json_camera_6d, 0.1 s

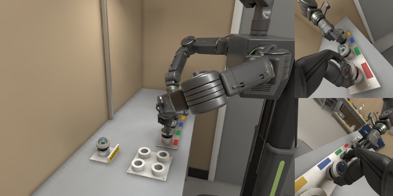R 144 85 1088, -1 92 39, -8 39 -92, 51, tips 13 7 105, 20 70 106, 6 70 105, -8 34 53, -18 33 47. L 93 148 930, -1 94 35, -4 35 -94, 51, tips 14 -7 105, 20 -70 106, 5 -70 105, -8 -34 52, -18 -33 48. Base. Camera 547, 1 -93 -37
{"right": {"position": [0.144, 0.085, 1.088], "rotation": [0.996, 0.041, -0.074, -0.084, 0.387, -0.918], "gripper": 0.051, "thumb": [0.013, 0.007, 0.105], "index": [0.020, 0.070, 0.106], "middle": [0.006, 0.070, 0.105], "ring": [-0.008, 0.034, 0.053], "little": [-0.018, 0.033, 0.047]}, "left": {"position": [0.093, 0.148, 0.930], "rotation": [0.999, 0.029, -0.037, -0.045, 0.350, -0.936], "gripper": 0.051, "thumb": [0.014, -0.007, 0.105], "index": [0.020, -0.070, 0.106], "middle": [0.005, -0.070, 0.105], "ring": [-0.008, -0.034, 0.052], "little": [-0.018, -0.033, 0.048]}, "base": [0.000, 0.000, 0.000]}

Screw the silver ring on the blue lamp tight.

{"right": {"position": [0.142, 0.085, 1.088], "rotation": [0.835, 0.204, -0.511, -0.550, 0.310, -0.775], "gripper": 0.036, "thumb": [0.015, 0.023, 0.103], "index": [0.019, 0.063, 0.105], "middle": [0.005, 0.064, 0.104], "ring": [-0.008, 0.034, 0.051], "little": [-0.017, 0.034, 0.046]}, "left": {"position": [0.095, 0.148, 0.932], "rotation": [0.864, 0.194, -0.465, -0.504, 0.307, -0.807], "gripper": 0.036, "thumb": [0.013, -0.024, 0.103], "index": [0.019, -0.064, 0.105], "middle": [0.005, -0.064, 0.104], "ring": [-0.008, -0.034, 0.051], "little": [-0.018, -0.033, 0.047]}, "base": [0.000, 0.000, 0.000]}
